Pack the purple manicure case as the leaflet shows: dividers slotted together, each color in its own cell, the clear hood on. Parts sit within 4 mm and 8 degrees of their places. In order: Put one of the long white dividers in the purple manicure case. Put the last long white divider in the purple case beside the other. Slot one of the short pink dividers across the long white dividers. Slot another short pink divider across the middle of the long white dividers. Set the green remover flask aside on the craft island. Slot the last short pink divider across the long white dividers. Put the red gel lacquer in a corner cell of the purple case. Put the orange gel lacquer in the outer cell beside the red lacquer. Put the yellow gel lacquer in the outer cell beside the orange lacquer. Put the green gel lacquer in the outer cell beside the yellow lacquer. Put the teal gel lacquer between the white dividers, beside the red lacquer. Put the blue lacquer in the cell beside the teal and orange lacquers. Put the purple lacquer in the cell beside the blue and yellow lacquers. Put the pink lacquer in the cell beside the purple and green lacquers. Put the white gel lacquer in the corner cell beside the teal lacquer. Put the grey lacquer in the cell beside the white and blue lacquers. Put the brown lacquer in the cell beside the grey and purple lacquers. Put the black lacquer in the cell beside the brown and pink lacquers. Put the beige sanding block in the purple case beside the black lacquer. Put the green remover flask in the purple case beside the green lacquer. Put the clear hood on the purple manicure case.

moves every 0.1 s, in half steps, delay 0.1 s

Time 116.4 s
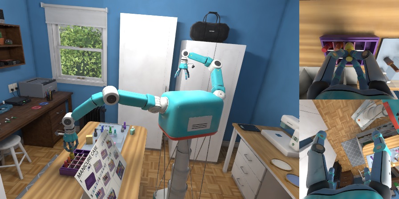C519 R586574650500600500407500462126t500427623i572500623m500572623r428500623e653542635 L391677485500600499434500575010t500512623i512500623m500488623r488500623e451582497

L500538500
L502532500i482499490r517499491
L500522498i482499490r518499491
Li482499490r518499491
Li482499490r517499491
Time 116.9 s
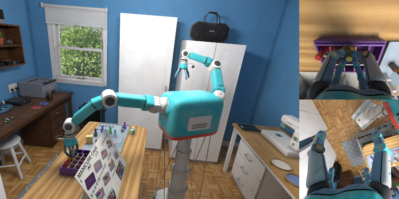C519 R586574650500600500407500462126t500427623i572500623m500572623r428500623e653542635 L391685485500600499434501575010t500512623i512500623m500488623r488500623e448588500

Li482499489r517499490
Li482499490r517499490
L500498500t500492496i486499493m500513493r513499493
Lt500497499i495500498m500505498r505500498
L502496500t500501500i501500500m500499500r499500500
Lt500502500i502500500m500498500r498500500
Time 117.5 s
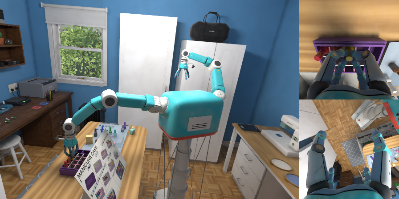C519 R586574650500600500407500462126t500427623i572500623m500572623r428500623e653542635 L391685485500600499434500575011t500513623i512500624m500488623r488500624e448589500

L500492500t500503499i503500499m500497499r497500499
L500482500t500504499i504500499m500496499r496500499
L502472502t500506500i507500500m500494500r493500500
L508462512i506500500
L513456528r496500500
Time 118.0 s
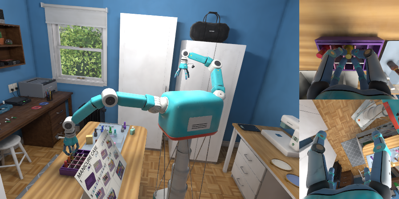C519 R586574650500600500407500462126t500427623i572500623m500572623r428500623e653542635 L391682485500600499434500575021t500518623i517500623m500483623r483500623e449586499

L523462554m500498500r499500500
L534474579
L540484595
L540490599e512484488
L540494599
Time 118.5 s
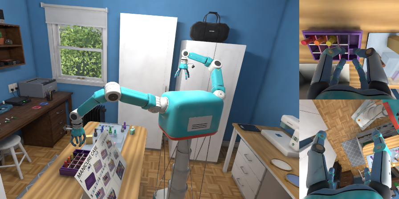C519 R586574650500600500407500462126t500427623i572500623m500572623r428500623e653542635 L398674502500600499434500575028t500521623i521500623m500479623r479500623e455575494

L542498603
L544500601
L542498603
L542498603
L542500603
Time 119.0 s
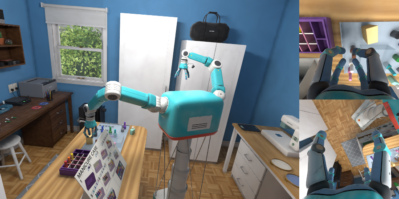C519 R586574650500600500407500462126t500427623i572500623m500572623r428500623e653542636 L411673533500600499434500575028t500521623i521500623m500479623r479500623e454575496

L544500601
L544498603
L542498603
L540500601502500500500
L540502597
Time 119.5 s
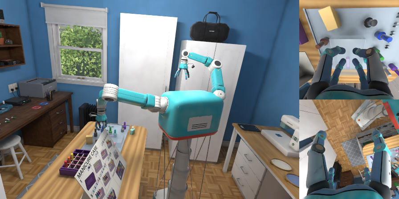C519 R586574650500600500407500462126t500427623i572500623m500572623r428500623e653542636 L422673559500600499434501575028t500521623i521500623m500479623r479500623e449581503

L540502593
L534506581e483524556
L527508563
L517510540
L508514516
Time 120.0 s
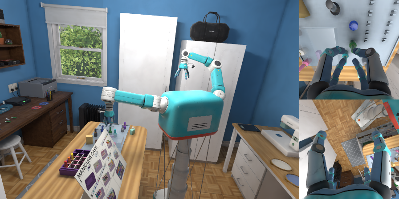C519 R586574650500600500407500462126t500427623i572500623m500572623r428500623e653542636 L432675583500600500434500575028t500521623i521500623m500479623r479500623e443589520

L502508504
hold
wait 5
L502498498
hold
hold
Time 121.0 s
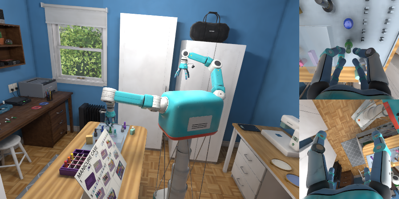C519 R586574650500600500407500462126t500427623i572500623m500572623r428500623e653542636 L433677585500600500434500575028t500521623i521500623m500479623r479500623e443590520

hold
L502504496
L502514496
L502528498
L502534498
L500528498
L500518498
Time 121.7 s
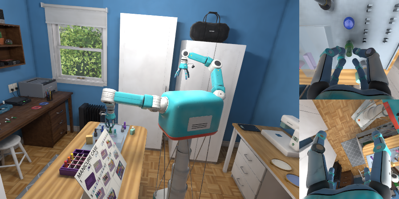C519 R586574650500600500407500462126t500427623i572500623m500572623r428500623e653542636 L433683584500600500434500575028t500521623i521500623m500479623r479500623e443593522

hold
hold
hold
Lt500495500i495500500m500505500r505500500
hold
Lt500495500i495500500m500505500r506500500
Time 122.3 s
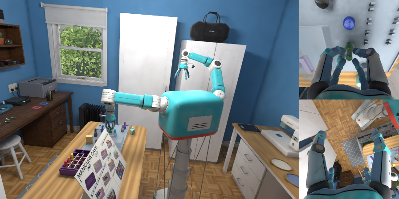C519 R586574650500600500407500462126t500427623i572500623m500572623r428500623e653542636 L433685584500600500434500575024t500518623i519500623m500481623r481500624e443594522

Lt500495500i494500500m500505500r506500500
Lt500495500i495500500m500505500r506500500
Lt500495500i494500500m500505500r506500500
Lt500499500i498500499m500502500r503500499
Lt500496497i492500495m500507496r508500495
